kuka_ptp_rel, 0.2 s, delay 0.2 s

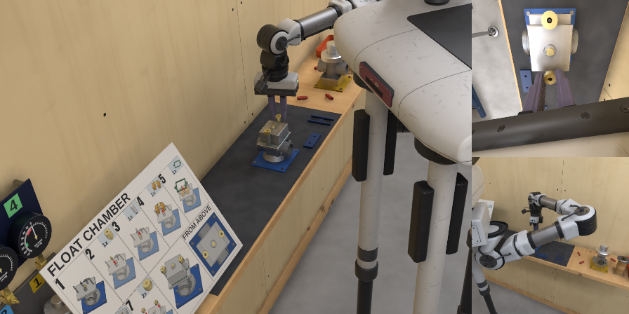R joints 20 110 -75 128 -65 89 140, 473 264 123, 0 0 -100, 49 87 0, 17. Torso joints 575. Base. Camera -895 642 1004, 80 -14 -58, -25 -96 -10

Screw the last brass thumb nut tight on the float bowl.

PTP_REL {A1 -0.27, A2 -0.43, A3 0.10, A4 0.00, A5 -0.39, A6 0.44, A7 2.29}
GRIP(31.8)
